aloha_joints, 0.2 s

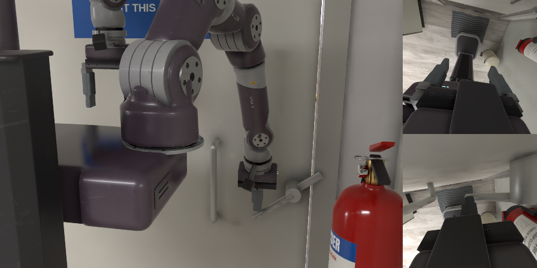R joints 19 38 60 61 57 7 -76, 487 -310 968, 30 1 -95, 2 -100 0, 0. L joints -41 9 1 126 0 43 41, 288 -9 1266, 0 0 -100, 0 -100 0, 94. Torso joints 933. Camera -584 -390 1436, 95 20 -25, 21 -98 0
[-0.718, 0.162, 0.024, 2.199, 0.000, 0.758, 0.718, 1.00, 0.328, 0.667, 1.052, 1.063, 0.999, 0.126, -1.326, 0.00, 0.933]

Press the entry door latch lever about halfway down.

[-0.722, 0.159, 0.024, 2.202, -0.001, 0.757, 0.722, 1.00, 0.350, 0.477, 1.119, 1.184, 0.988, 0.134, -1.335, 0.43, 0.933]
